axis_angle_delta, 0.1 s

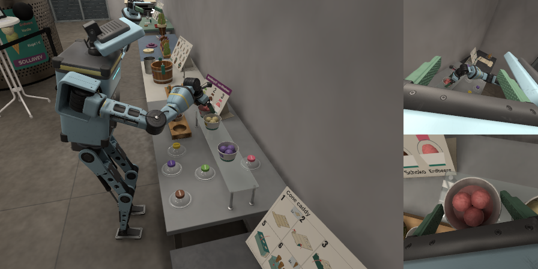R 600 15 172, 41 28 -87, 58 -82 0, 110. L 300 329 652, 56 -82 -8, -82 -57 10, 110. Base. Camera 491 -1304 915, 5 82 -58, 100 -6 0

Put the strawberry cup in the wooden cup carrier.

right position: 0.0 0.0 0.0; gripper: 9.5
left position: 0.0 0.0 0.0
base: 0.0 0.0 0.0
